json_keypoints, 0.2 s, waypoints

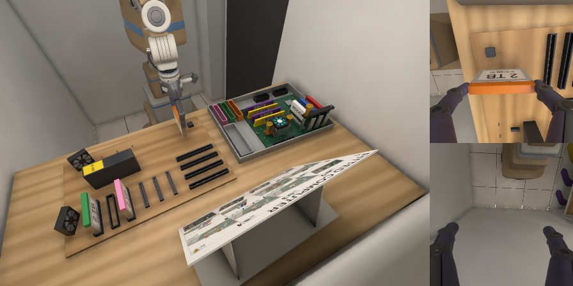R 404 -243 379, 0 0 -100, 0 100 0, 126, tips 0 -74 146, 0 74 147. L 81 606 111, 0 0 -100, 3 100 0, 93, tips 0 55 147, 0 -54 147. Base. Camera 195 1167 602, -26 -59 -76, -90 44 -3
{"right": {"points": [404.6, -242.8, 499.4, 404.4, -315.9, 379.5, 404.4, -169.8, 379.4], "thumb": [0.0, -74.4, 146.1], "index": [0.0, 73.7, 146.7]}, "left": {"points": [81.3, 606.8, 230.9, 82.7, 662.6, 110.7, 79.5, 550.0, 111.2], "thumb": [0.0, 55.5, 146.6], "index": [0.0, -53.8, 146.8]}, "base": [0.0, 0.0, 0.000]}

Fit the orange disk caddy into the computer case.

{"right": {"points": [404.2, -243.0, 499.6, 404.0, -316.1, 379.6, 404.1, -170.0, 379.5]}, "left": {"points": [81.3, 606.5, 232.0, 82.2, 655.5, 111.9, 80.3, 557.1, 112.1], "thumb": [0.0, 15.3, 141.0], "index": [0.0, 6.3, 129.9]}, "base": [-0.2, -1.0, 0.000]}
